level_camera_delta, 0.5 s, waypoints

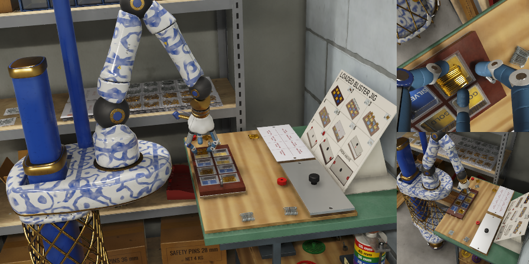R -35 702 1538, -4 95 31, 80 -15 58, 40, tips 0 -28 146, 23 13 146, -25 15 146. Base. Camera 766, -3 39 92, 100 6 0

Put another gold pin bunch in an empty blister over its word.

R500500500500500500507t500496500i503502500m497501500
